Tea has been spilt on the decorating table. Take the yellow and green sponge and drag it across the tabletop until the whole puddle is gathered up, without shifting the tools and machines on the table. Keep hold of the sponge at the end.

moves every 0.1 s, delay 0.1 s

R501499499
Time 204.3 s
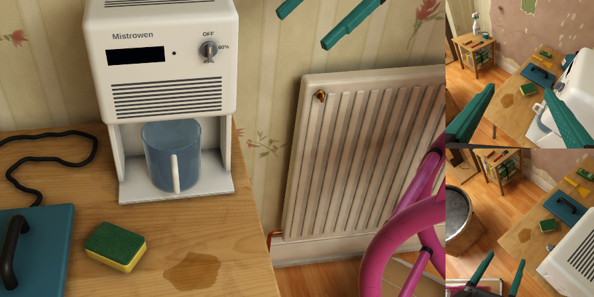C541 R530577400428550451439489578080e623460427

R499501498500500499500
R497504496500501497500
R492510492500503494500
R487516488500505490500
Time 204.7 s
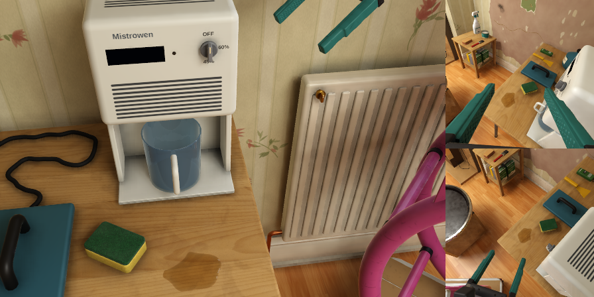C541 R529578399430552452439491579080e622461427

R482522485501506487500
R480525483502507485500
R479527482502508484500
R478528483502509485500
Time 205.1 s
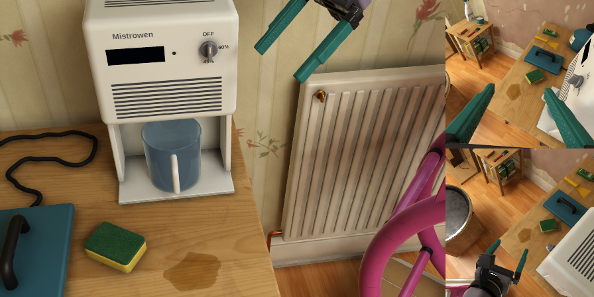C541 R521588393437566459446501584080e614463423

R478529484503510485500
R478530485503510485500
R477531486503511486500
R476532487504512487500
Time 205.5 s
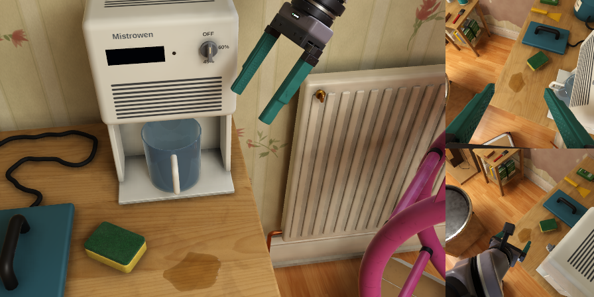C541 R511602386449580470460508591080e600470421

R475533487505512488500
R474535489505513489500
R472536490505514491500
R471536490505514493500
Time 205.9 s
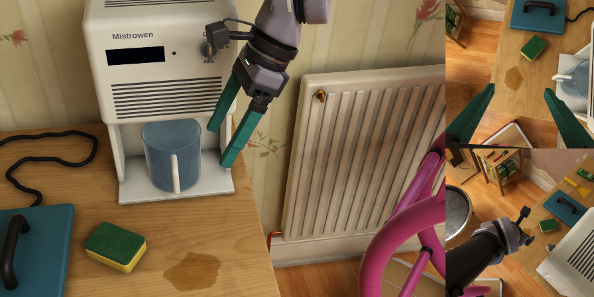C541 R499617381459590485479507598080e581483423

R470537492505515494500
R469538494505516496500
R468537495504517499500
R467536495504517502500e480541459
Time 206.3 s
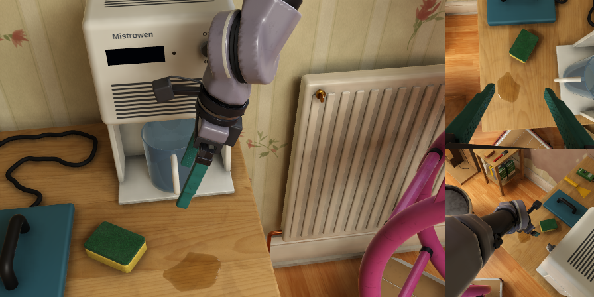C541 R486634377466594500503501600080e566500413

R466535497503517504500e483543460
R465533497502517505500e485545464
R466530499501516506500e488543469
R469526498501514507500e489541478
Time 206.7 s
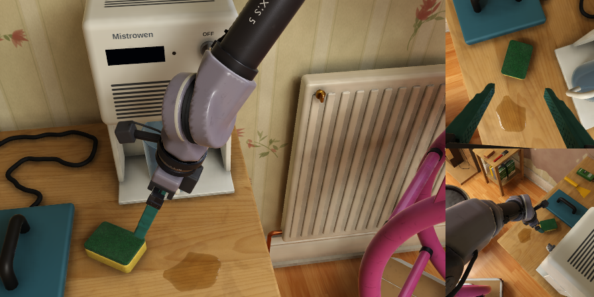C541 R471649376463592512528498596080e558519398

R476519499500511507500e492532487
R484512500500507505500e495521491
R492504500500503503500e499510494
R498500500500501502500e500503497
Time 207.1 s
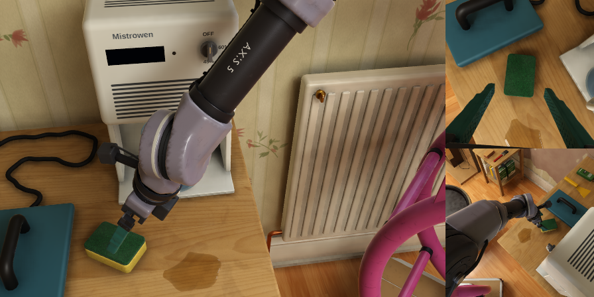C541 R462657375459589518541500591080e554533391

hold
R501498500
hold
hold
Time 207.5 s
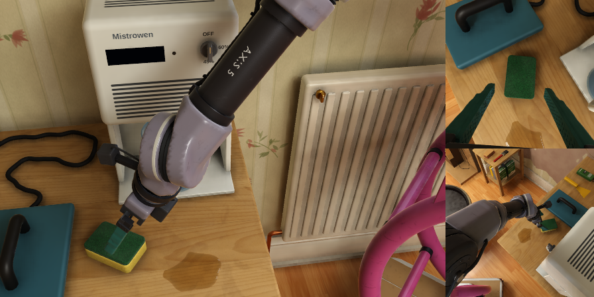C541 R461658375458589518542501591080e554534390

hold
R501497500
hold
hold
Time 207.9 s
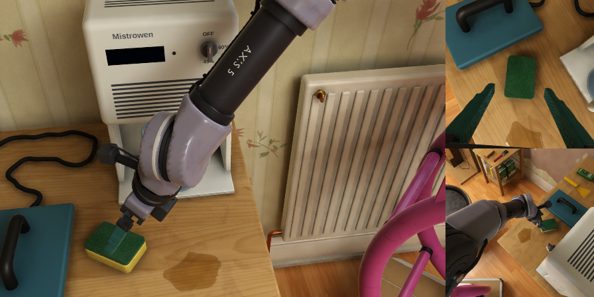C541 R461657375458589518542501591080e554534390

hold
R500502502
R497507503
R494515504
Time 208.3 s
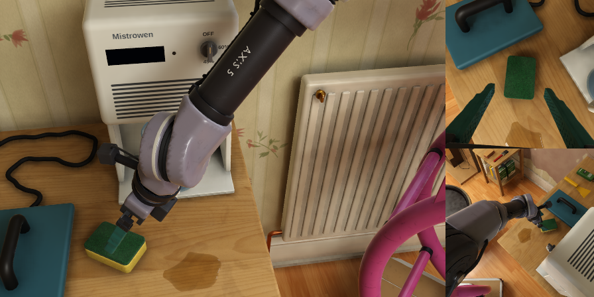C541 R461658376458589518542501591080e554534391

R491520505
R491521506
R491518506
R492517504
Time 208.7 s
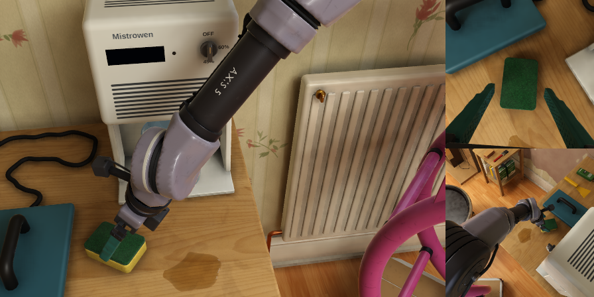C541 R457667378458589518542501591080e551543392

R493517504
R494514503
R496509503
R498503501
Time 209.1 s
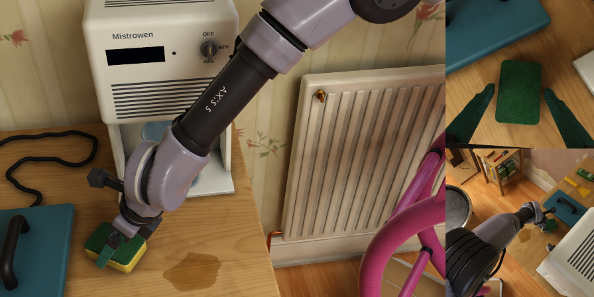C541 R454674379458589518542501591080e549552394

hold
hold
hold
R501498500500500500464
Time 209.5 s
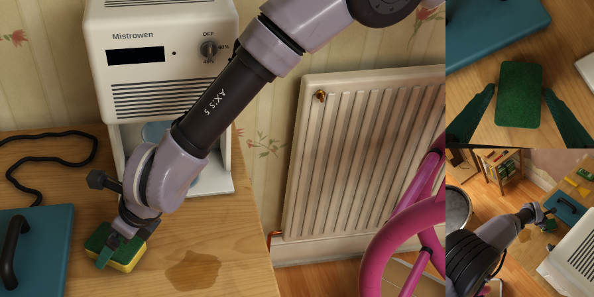C541 R453675379458589518542501591080e548554394

hold
hold
hold
hold
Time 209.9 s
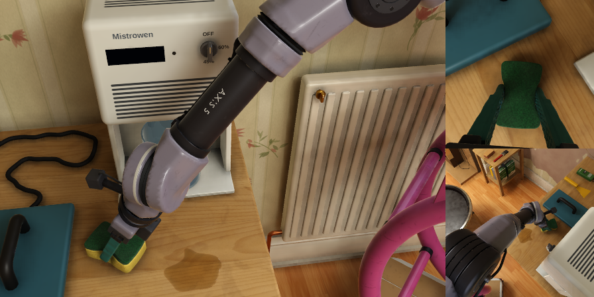C541 R453674379458589518542501591046e548554394

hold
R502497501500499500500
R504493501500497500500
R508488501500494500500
